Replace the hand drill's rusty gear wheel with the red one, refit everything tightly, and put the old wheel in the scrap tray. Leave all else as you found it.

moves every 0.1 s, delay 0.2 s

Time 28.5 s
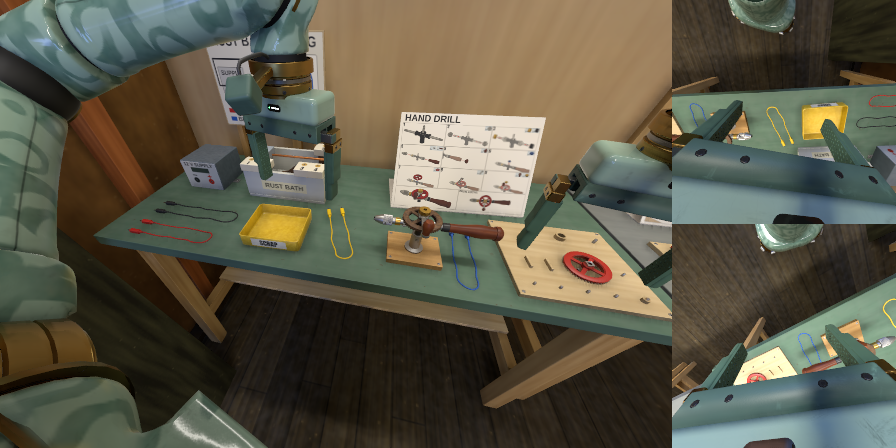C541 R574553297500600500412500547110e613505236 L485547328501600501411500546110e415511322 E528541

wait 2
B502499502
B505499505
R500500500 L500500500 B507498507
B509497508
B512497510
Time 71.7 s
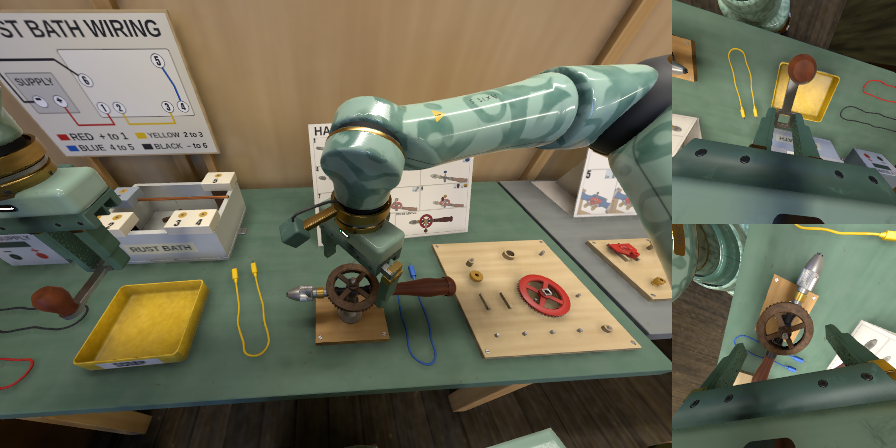C544 R507580304500600500435500576110e579519314 L424562297500600500401500490024e373520247 E488544

hold
hold
R501507500
R501515501
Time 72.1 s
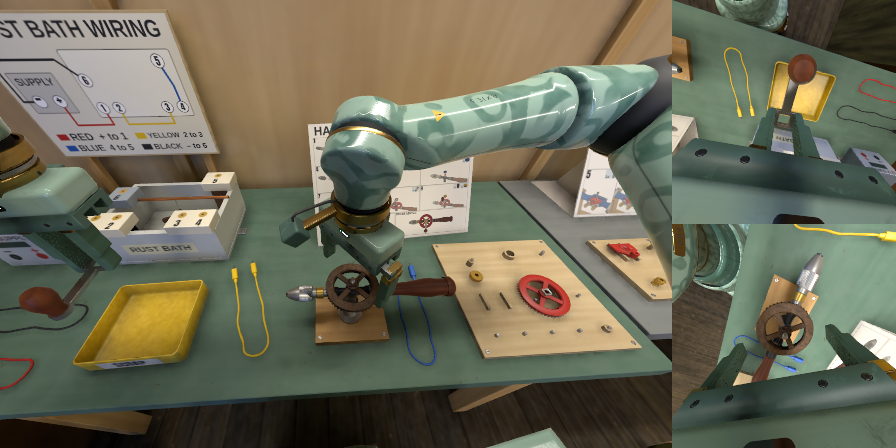C544 R507580304500600500435500576110e579519314 L423562297500600500401500490024e372520246 E488544

R501517501
R501515500
R500512500
R500510500
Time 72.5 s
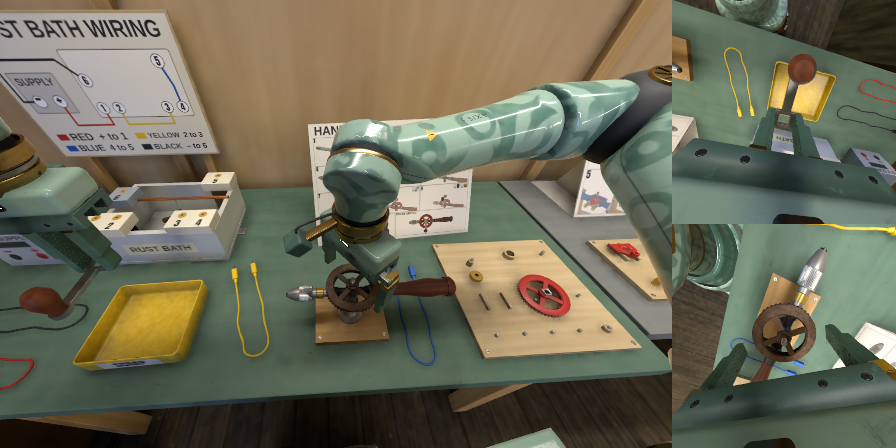C544 R508586305500600500435500576110e579522315 L423562297500600500401500490024e372520246 E488544

hold
hold
R500500499
R500500499500500500471
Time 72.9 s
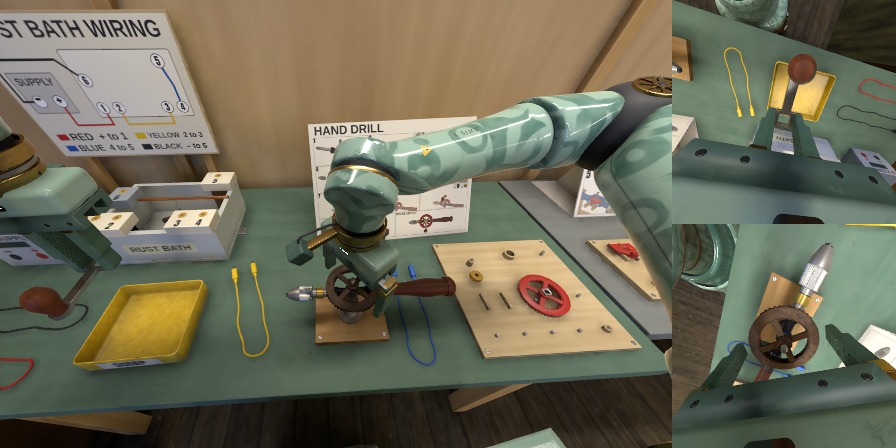C544 R508589305500600500435500576110e579524315 L423562297500600500401500490024e372520246 E488544

hold
hold
hold
hold
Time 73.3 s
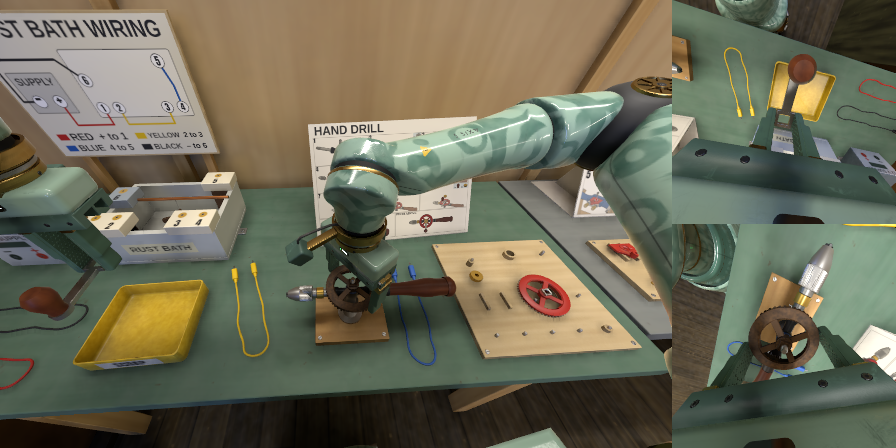C544 R508589305500600500435500576091e579524315 L423562297500600500401500490024e372520246 E488544

hold
R501491500
R501481500
R501474499
R498474502
R487479512500501500500
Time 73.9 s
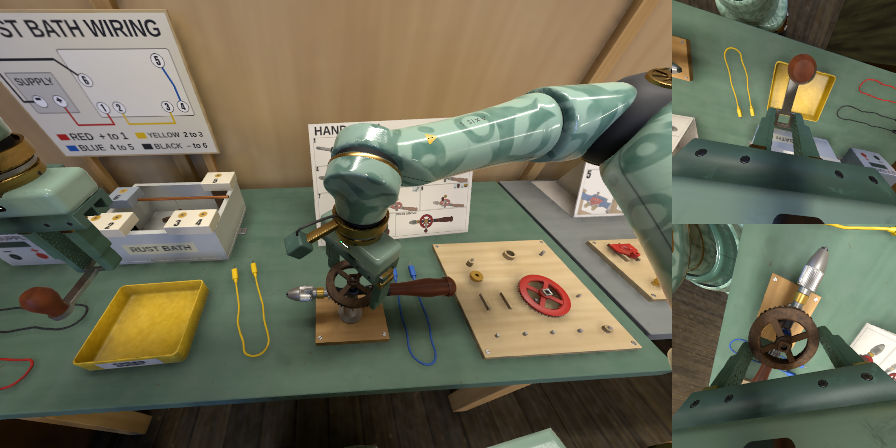C544 R508584305500600500435500576091e579523315 L423562297500600500401500490024e372520246 E488544

R473487523500503500500
R462498532500504500500
R456507538500504500500
R453511540501504501500
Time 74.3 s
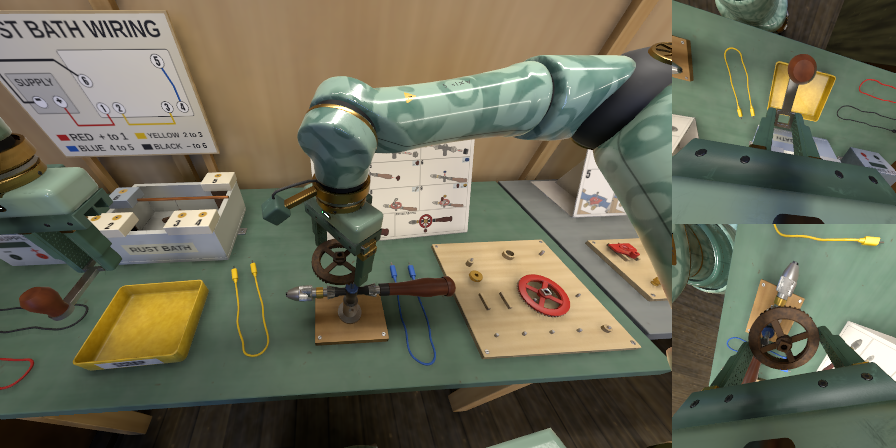C544 R500577312500600499437501578091e574518315 L423562297500600500401500490024e372520246 E488544

R454512540501504501500
R458519536501504501500
R465528530
R477537520502502501500
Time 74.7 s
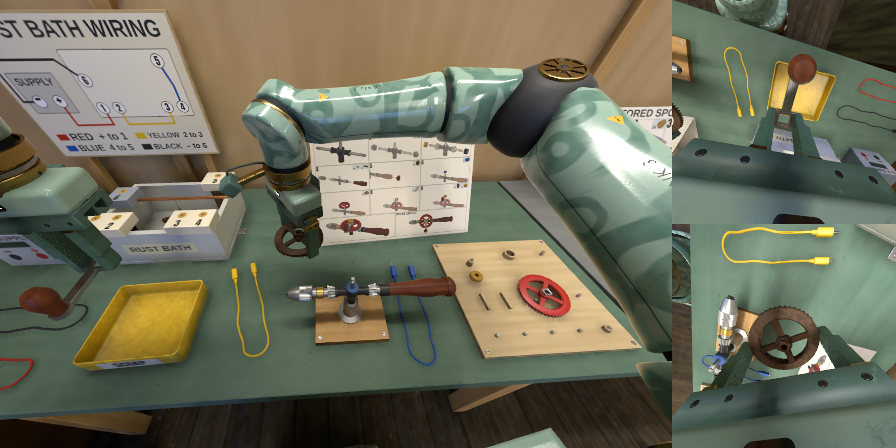C544 R480582329500600498442502581091e554521317 L423562297500600500401500490024e372520246 E488544

R488544510
R496547503
R500546500
R501536499500500500500
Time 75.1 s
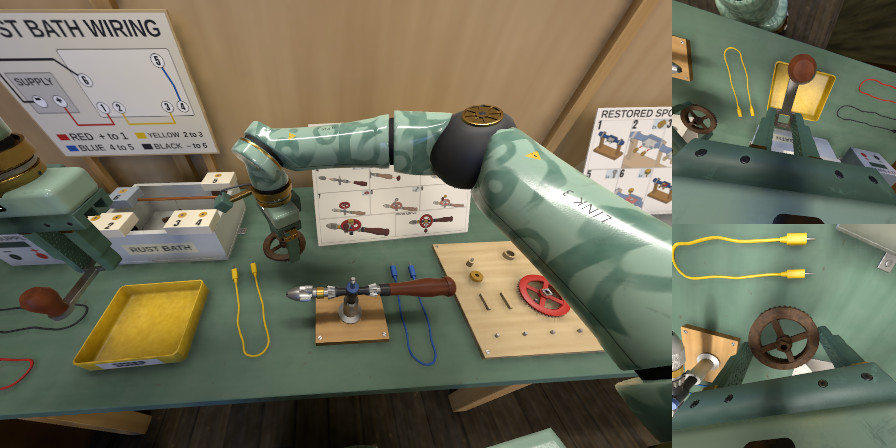C544 R471599336500600500444500583091e541531316 L423562297500600500401500490024e372520246 E488544

R501526498
R500517499
R500511499
R500505499
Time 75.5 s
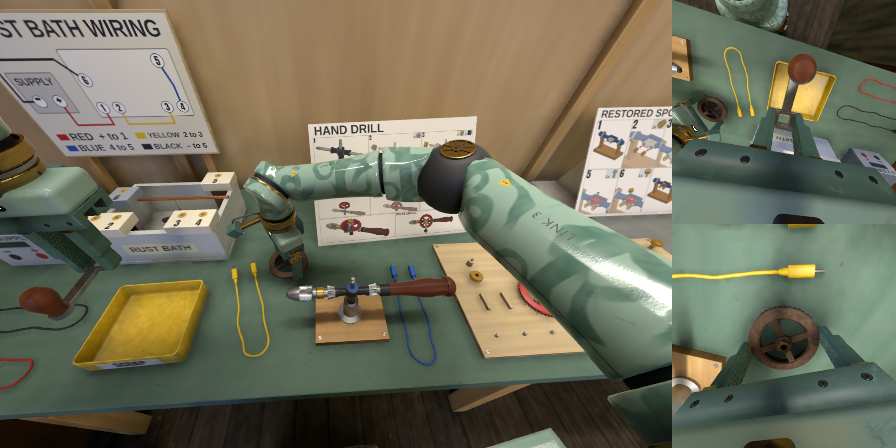C544 R471613336500600499444500583091e539541316 L423562297500600500401500490024e372520246 E488544

R501502499500500500513
hold
hold
hold
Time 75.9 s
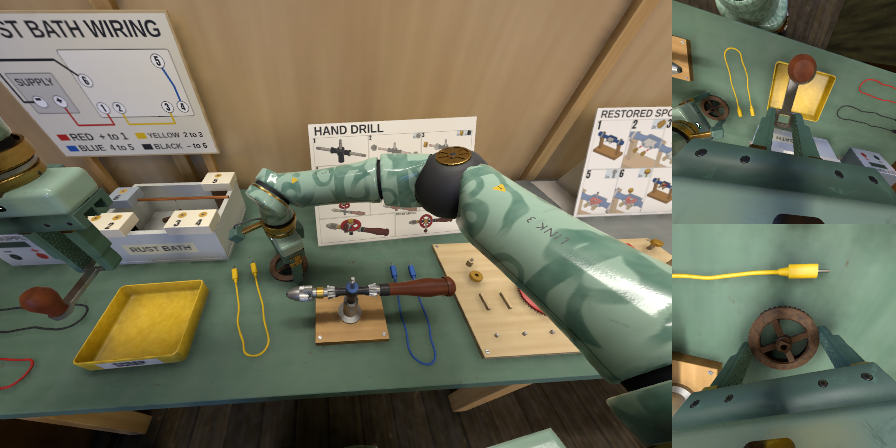C544 R471616336500600500444500583103e539543316 L423562297500600500401500490024e372520247 E488544

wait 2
R500487500
R500473500
R502457500
R505447499
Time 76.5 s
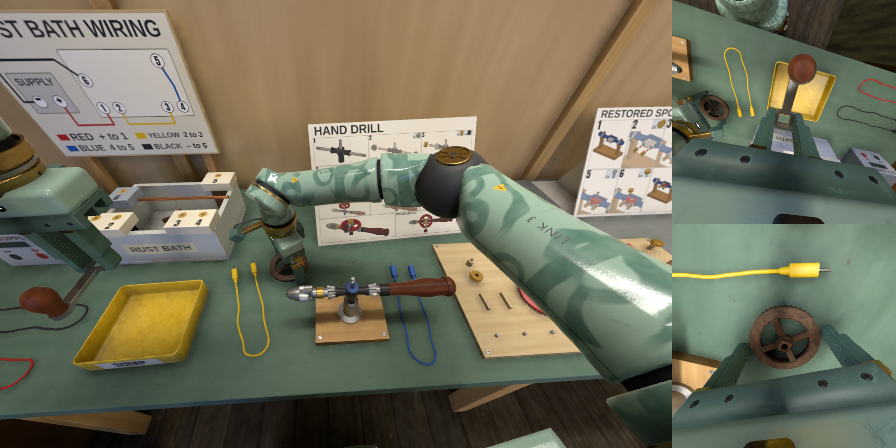C544 R471615336500600499444501583104e539542316 L423562297500600500401500490024e372520246 E488544

R508439499
R514437498500500500504
R529444495500499500500e533466499
R547457492500498500500e548474500
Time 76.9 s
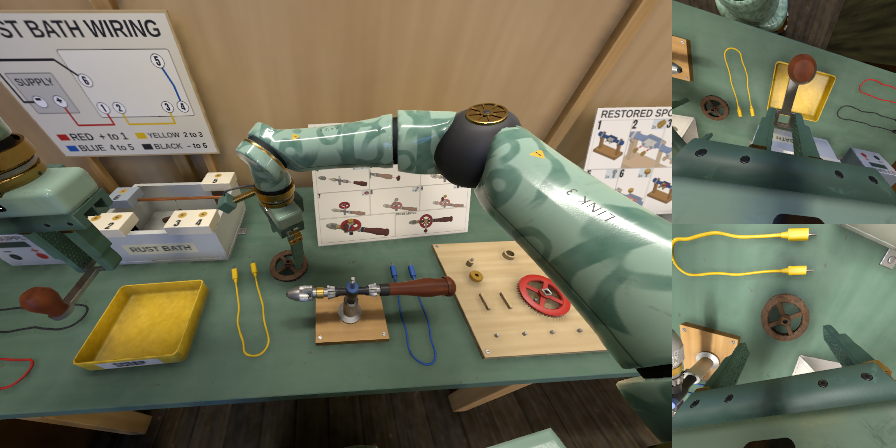C544 R473594336500600500444500583104e543529316 L423562297500600500401500490024e372520246 E488544

R561475491500497499500e561483498
R568490489499496499500e568492494
R572498488499496499500e570499490
R573499488499496499500e570500482
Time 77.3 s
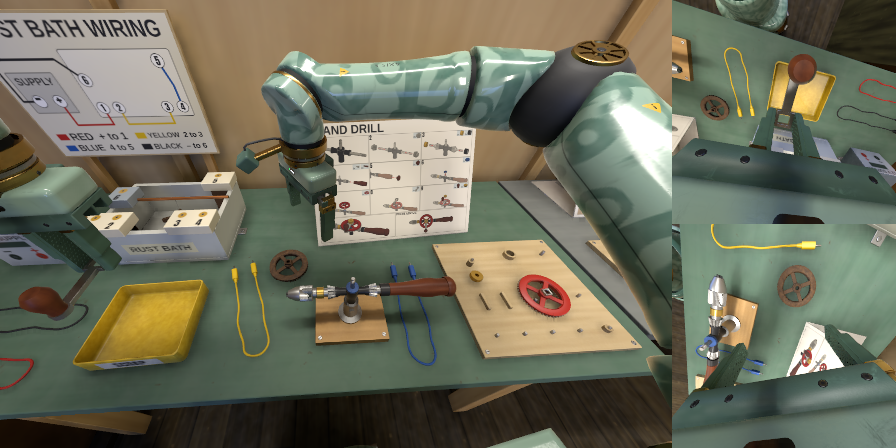C544 R491575333499600501442499581108e562517316 L423562297500600500401500490024e372520246 E488544

R574500487499497499500
R573500487499497499500
R573500488499496499500
R573500488499496499500
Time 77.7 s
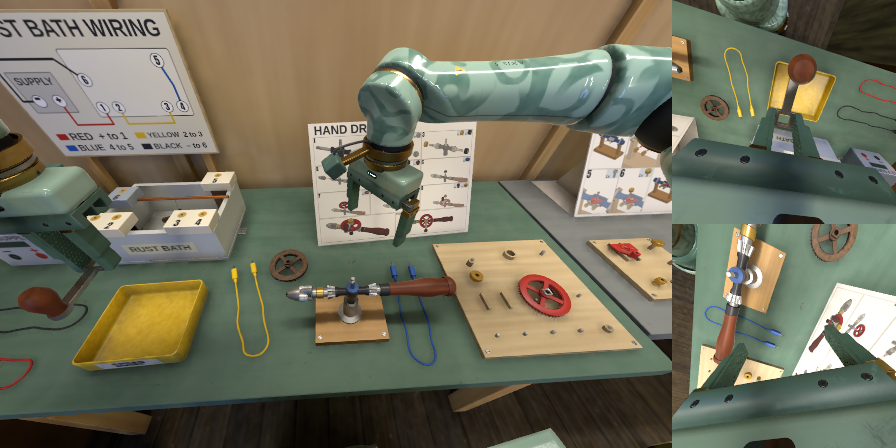C544 R522574328499600501438499578108e592517309 L423562296500600500401500490024e372520246 E488544

R573500488499497499500
R572501488500497498500
R572503488500497498500
R572506488500497498500
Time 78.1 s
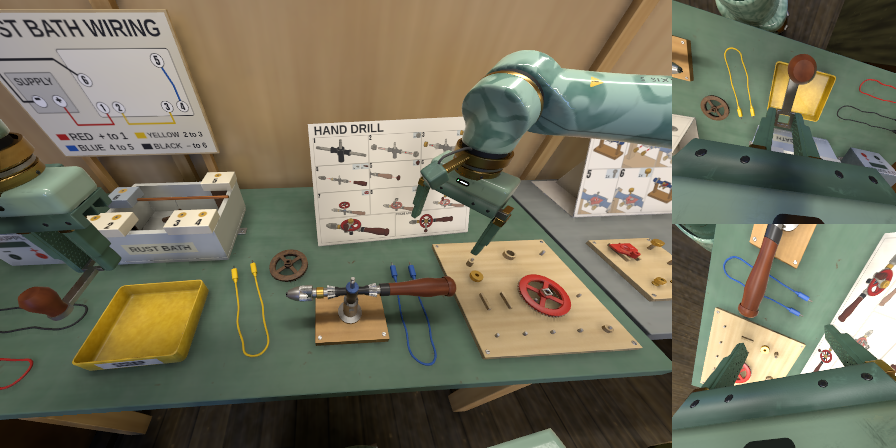C544 R553574324498600500433499575108e618521291 L423562297500600500401500490024e372520246 E488544

R568514489501497498500
R562523490502498497500
R556532491503499496500
R551538492503500496500
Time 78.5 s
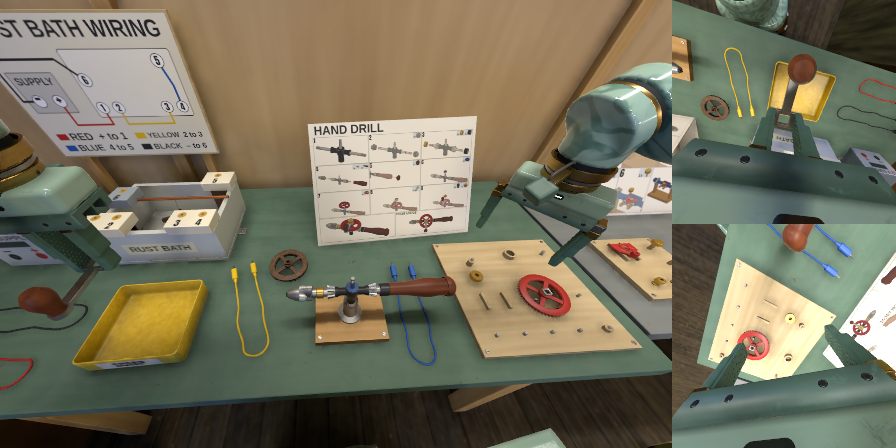C544 R579576320499600502430498572108e633534268 L423562297500600500401500490024e372520246 E488544

R544540493504500496500
R536539494503500496500
R523533496502500497500
R511526498
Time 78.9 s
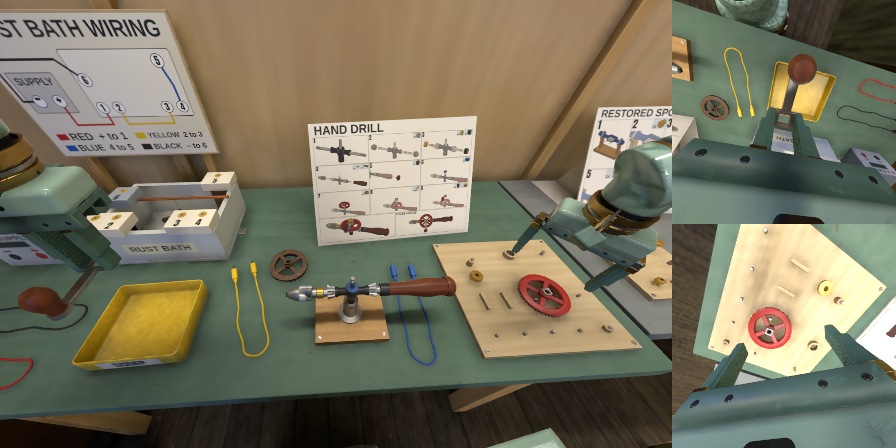C544 R604593316502600507429497571108e637547250 L423562297500600500401500490024e372520246 E488544

R503515498
R501505499
hold
hold
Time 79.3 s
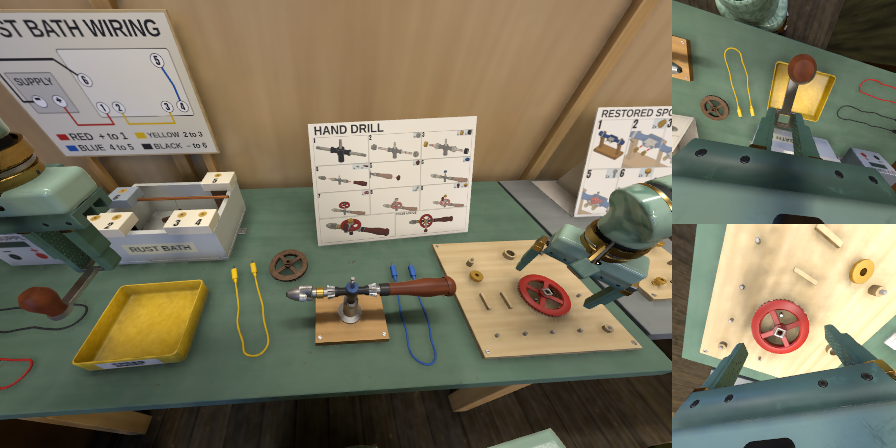C544 R610604315505600508429497571108e638549245 L423562297500600500401500490024e372520246 E488544

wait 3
R501507498
R502514497e501495497
R501515498
R500512499
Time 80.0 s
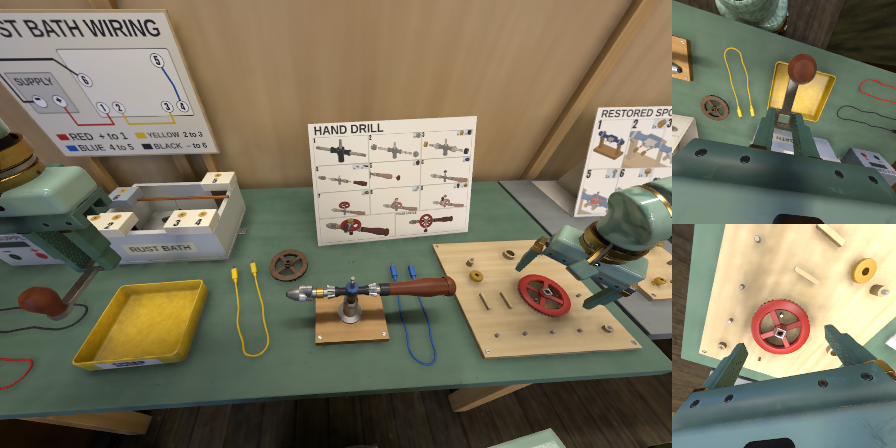C544 R610605315505599509429497570108e638549244 L423562297500600500401500490024e372520246 E488544

R500510499
R501509499
R501505500
hold
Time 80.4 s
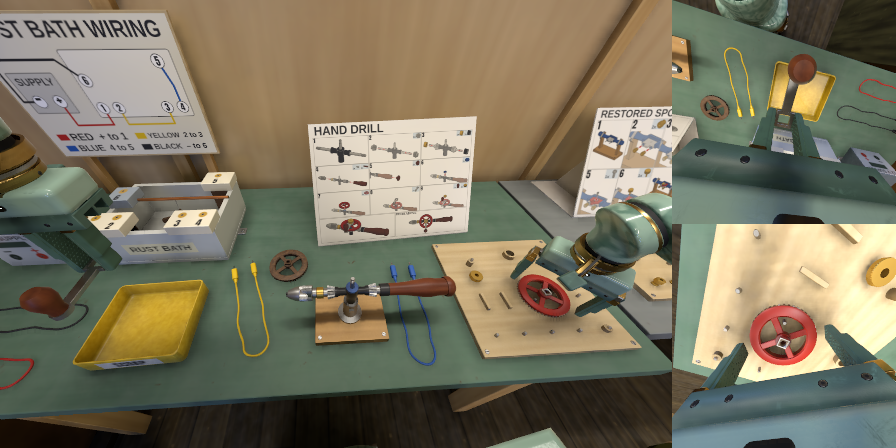C544 R610611315505600508429498571108e638548245 L423562297500600500401500490024e372520246 E488544

hold
R500500499500500500473
hold
hold
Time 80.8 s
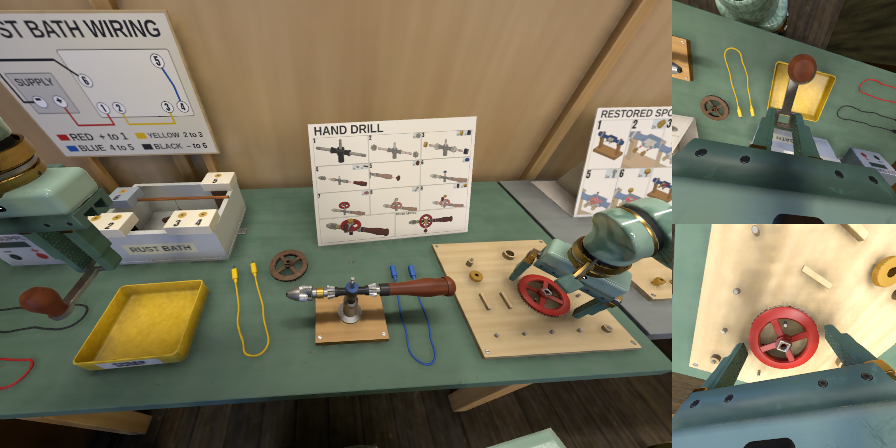C544 R610613315505600509429497571108e638548245 L423562297500600500401500490024e372520246 E488544

hold
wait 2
R499491499
R498482498
R493473498
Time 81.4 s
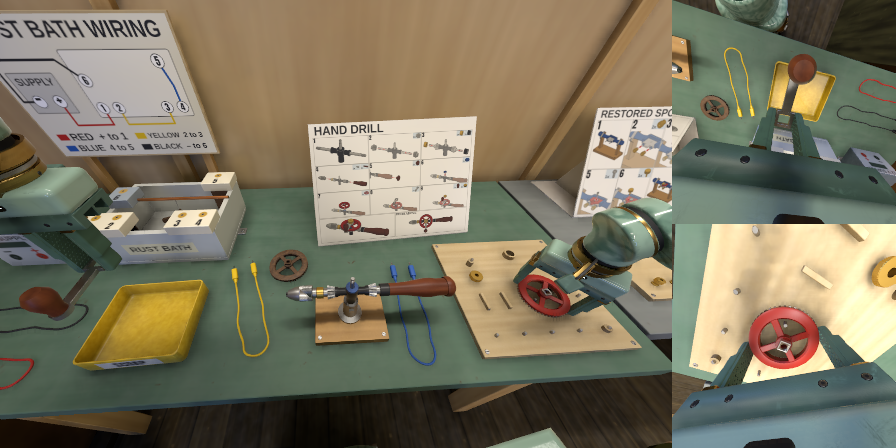C544 R610613315505600509429497571091e638548245 L423562297500600500401500490024e372520246 E488544

R487467499
R481458500
R475452499
R466452498
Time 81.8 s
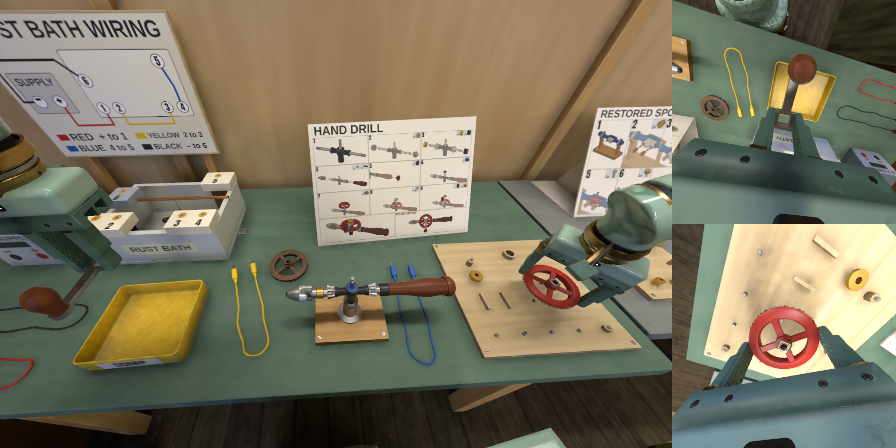C544 R607600314505600509429497571091e638547245 L423562297500600500401500490024e372520246 E488544

R459456497499501501500
R451466497
R444477496499501502500
R440488494498501502500
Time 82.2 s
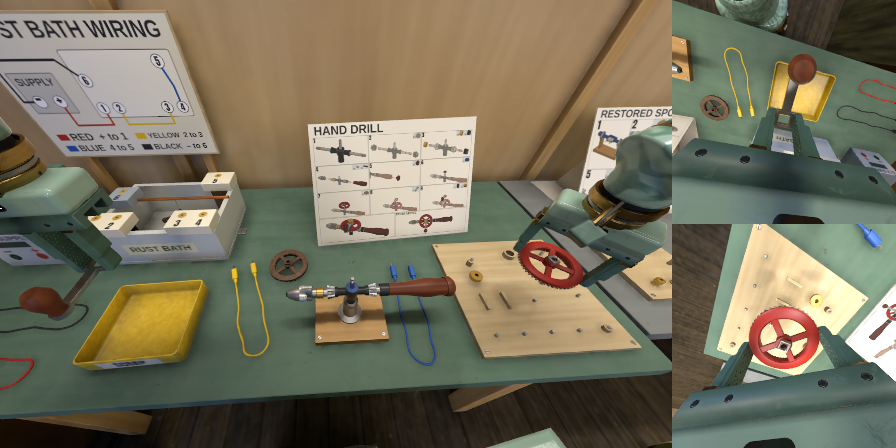C544 R592581313505600508430498571091e637542254 L423562297500600500401500490024e372520247 E488544

R438494494498501502500e479475549 Le501500500
R438496494499501502500
R439495494499501502500
R438496492498501502500
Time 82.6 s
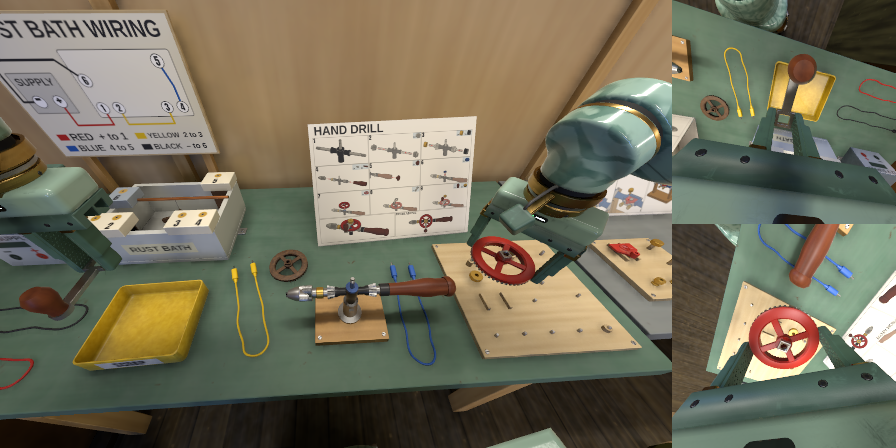C544 R566577311504600506431499573091e631532274 L423562297500600500401500490024e372520246 E488544

R437496493498502503500
R438497494498502503500
R439497494498501502500
R440496493498501502500
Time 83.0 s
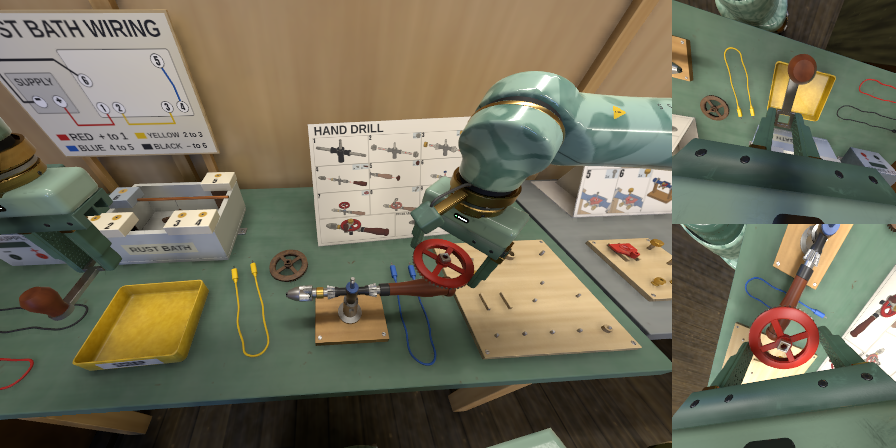C544 R540575308502600503433499574091e614524296 L423562297500600500401500490024e372520246 E488544

R444497494
R456503495499501502500
R468508496
R478512497
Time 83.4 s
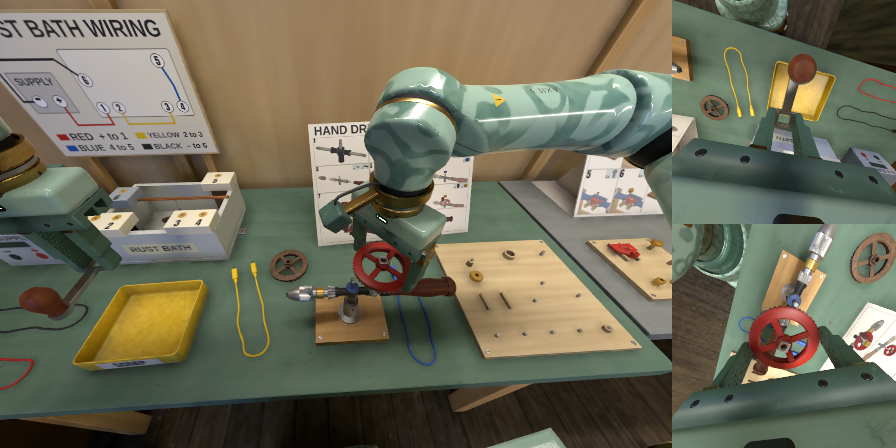C544 R516575305501600500434500575091e590522311 L423562297500600500401500490024e372520246 E488544

R485513498
R492508499
hold
hold
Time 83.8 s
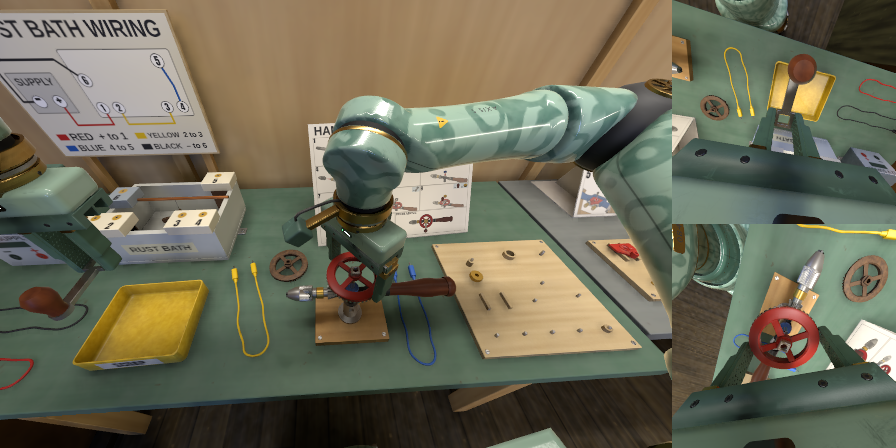C544 R508580305500600500435500576091e580525315 L423562297500600500401500490024e372520246 E488544

hold
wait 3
R501500499
R501502499
R501504500
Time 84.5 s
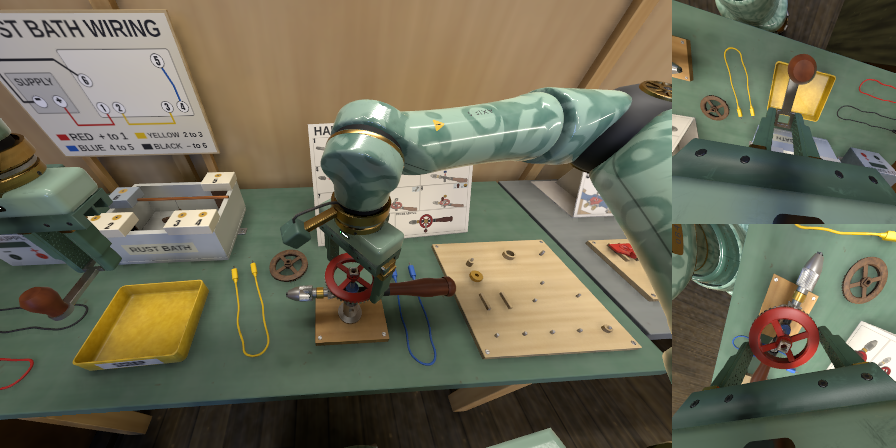C544 R507581305500600500435500576091e579525315 L423562297500600500401500490024e372520246 E488544

R500504500
R500504499
R500504499
R501503500
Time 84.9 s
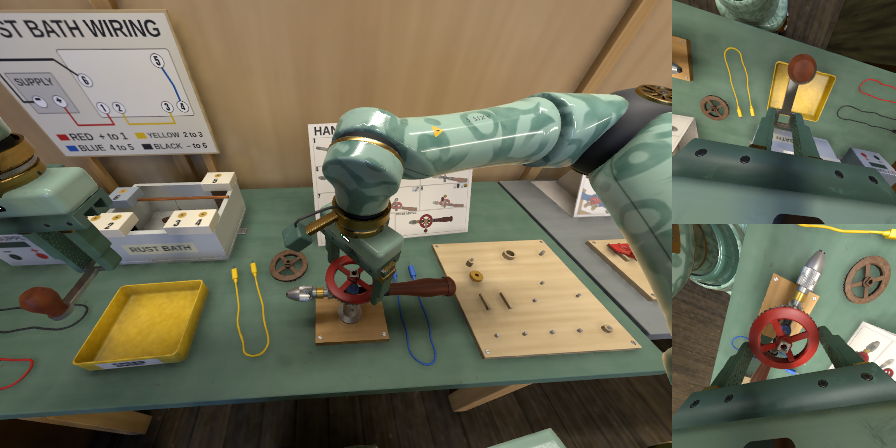C544 R508582305500600500435500576091e579526316 L423562297500600500401500490024e372520246 E488544

R501502501
R501501501
R500500499
R500500498
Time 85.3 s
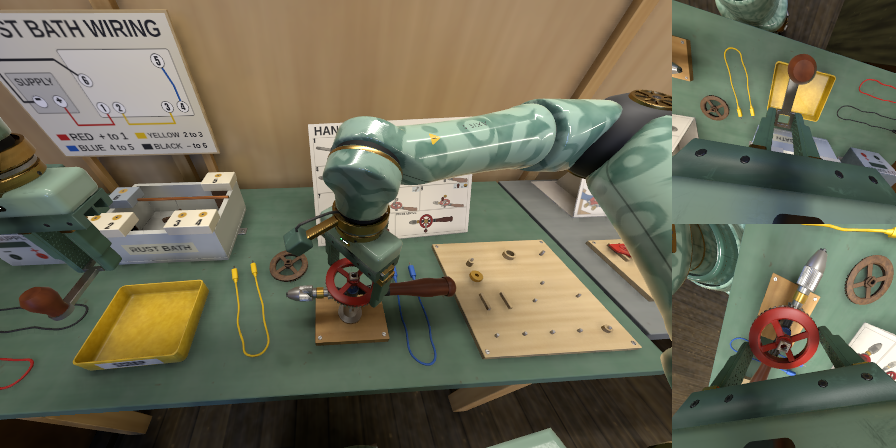C544 R508584305500600500435500576091e579528316 L423562297500600500401500490024e372520246 E488544

R499500498
R499499498
R501499498
R502499499
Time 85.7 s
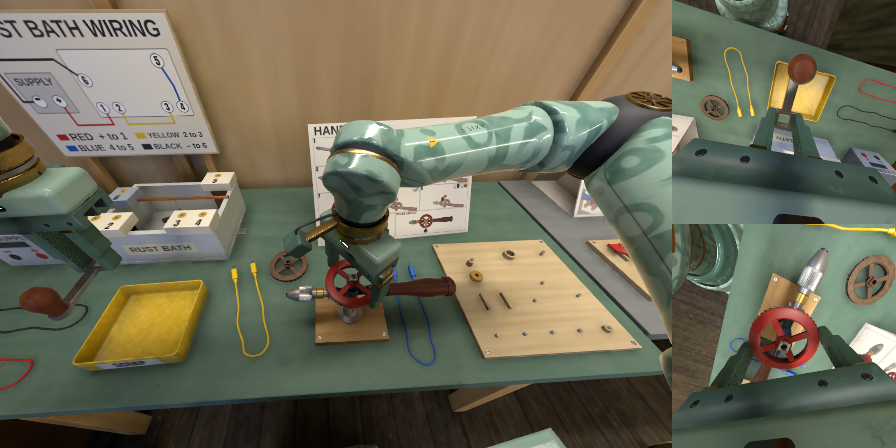C544 R507585305500600500435500576091e579528316 L423562297500600500401500490024e372520246 E488544

R503499499
hold
R501499500
R501500500
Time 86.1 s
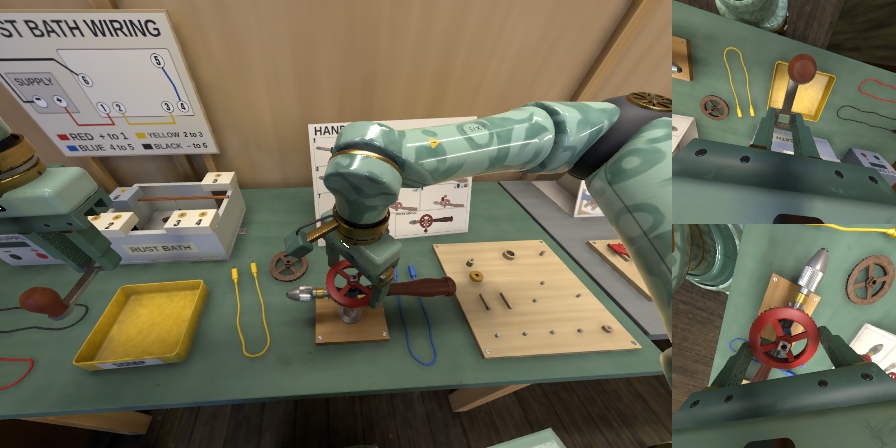C544 R508585305499600500435499576091e580528316 L423562297500600500401500490024e372520246 E488544

R500501499
R501503499
R501504500
R501503500
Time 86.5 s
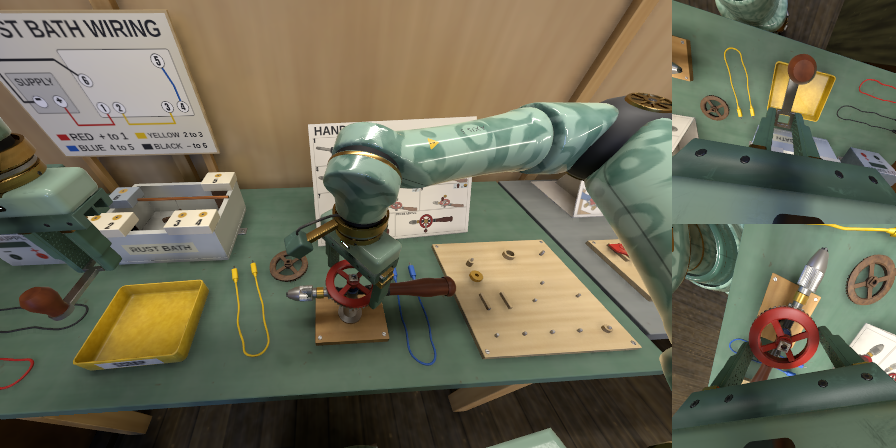C544 R508585305500600500435500576091e579528316 L423562297500600500401500490024e372520246 E488544

R500501498
R500500498
R502500499
hold
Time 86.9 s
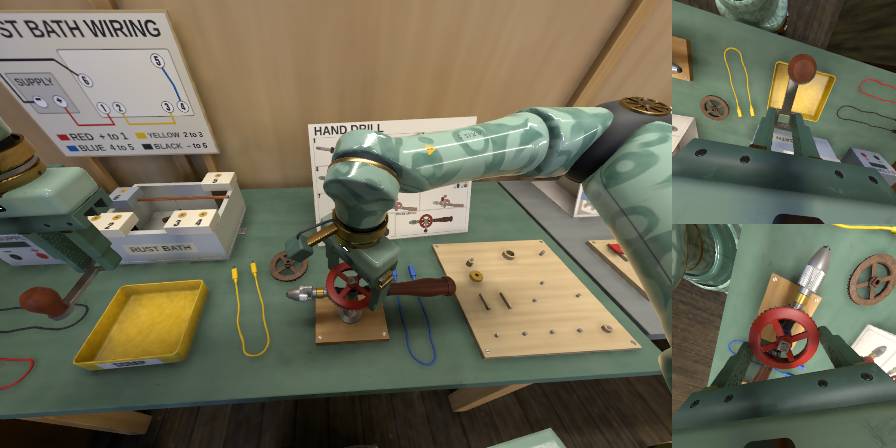C544 R507587305500600500435500576091e579529316 L423562297500600500401500490024e372520246 E488544

R500499500
R499500500
R500502499
R501503498
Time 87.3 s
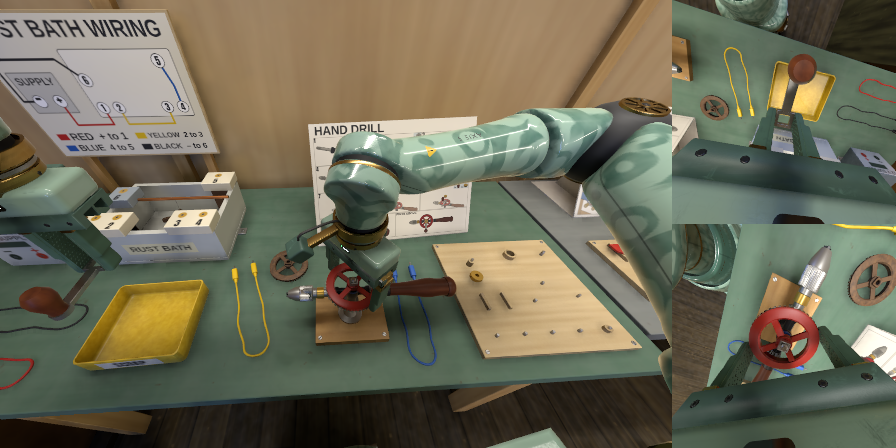C544 R508588305500600500435500576091e579529316 L423562297500600500401500490024e372520246 E488544

hold
hold
R501499499500500500517
L502499500
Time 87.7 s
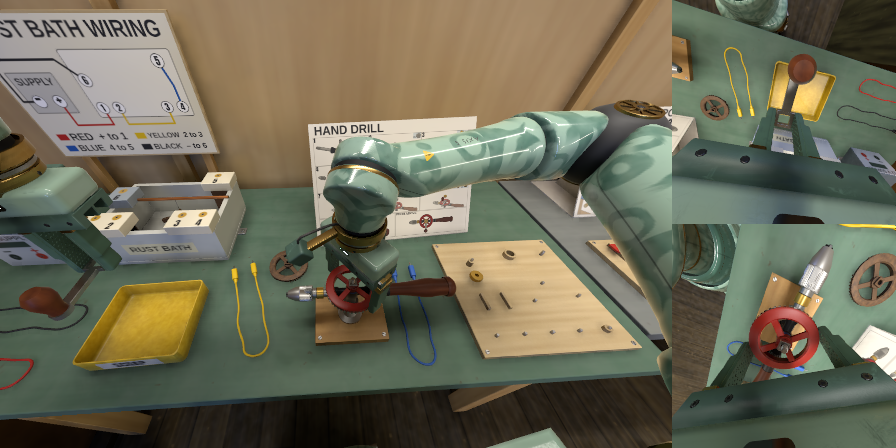C544 R508589305500600500435500576091e579530316 L423562297500600500401500490024e372520246 E488544

L511501501
R500498500 L523503502
R500489500 L538505503500501500500
R502478500 L549507504
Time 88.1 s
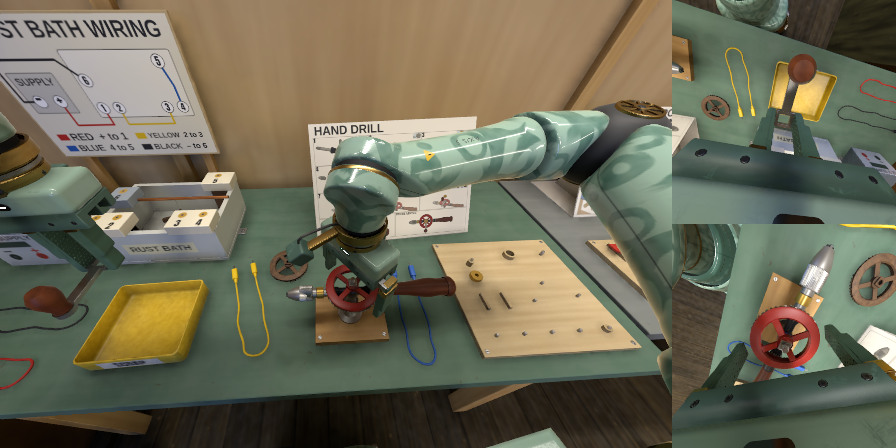C544 R508589305500600500435500576108e579530316 L425562297500600500401500490024e373519248 E488544

R510470502500498500500 L556508505500501500500
R520470505500496500460 L559508505
R536483510500492500460 L561508505500501499500e541496541
R550497514500488500460 L561509505e544500539
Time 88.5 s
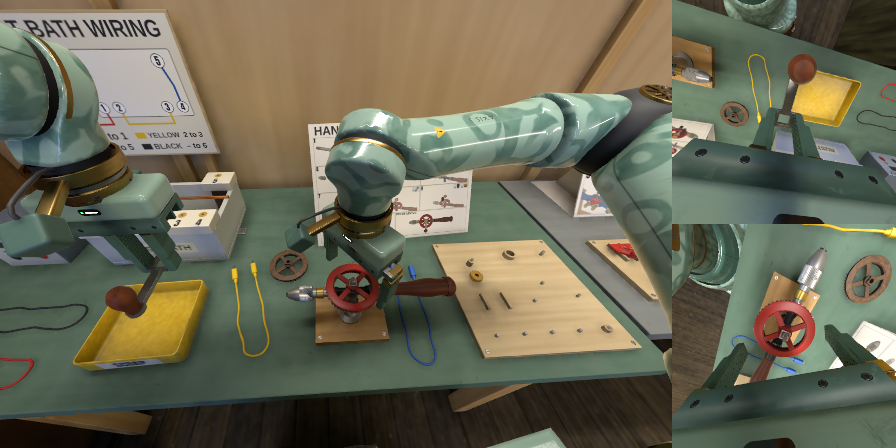C544 R508582305500600500434500575108e581525315 L441565299499600500400499491024e383515262 E488544

R557504516500487499468 L561509506500501499500
R557505516500487499500 L560508506
R557506516500487499500 L560508505500501499500
R558506516500486499500 L559509505
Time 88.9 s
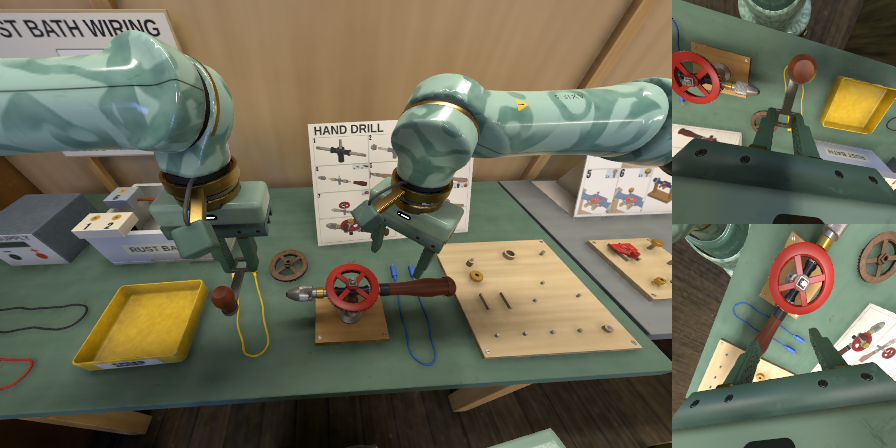C544 R528577311499600500423499564062e601523306 L470569301499600499400499492024e402514278 E488544

R557505516500486499500 L551509504e546507517
R557506516500487499500 L541510503
R557508516501487499500 L531512503
R554513515501488499500 L524513502
